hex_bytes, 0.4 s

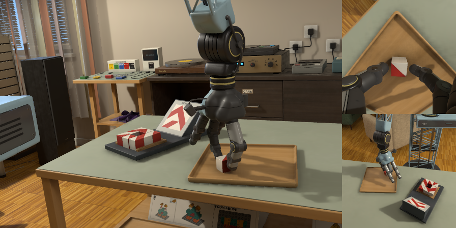R 105 340 869, -2 100 3, -37 -3 93, 42, tips 0 -34 176, 30 122 159, 0 32 178, -30 125 157. Camera 380, -2 25 97, 100 9 0

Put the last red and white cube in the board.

800800800800800800C818008348018008008008007BE801800800800
